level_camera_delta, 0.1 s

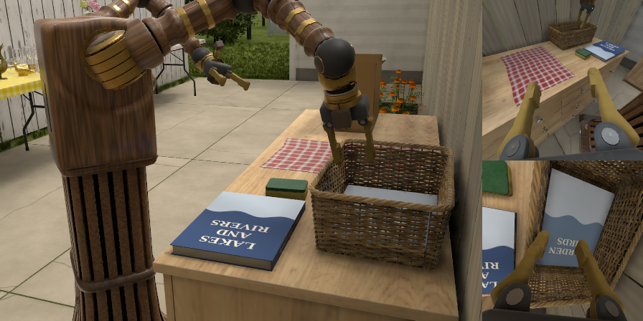R 221 309 919, 25 95 17, 90 -17 -39, 47. L -29 257 1507, 54 29 -79, -75 -27 -61, 82. Camera 1279, -1 32 95, 100 3 0

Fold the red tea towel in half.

R506452525505511485494 L553520486520492496493
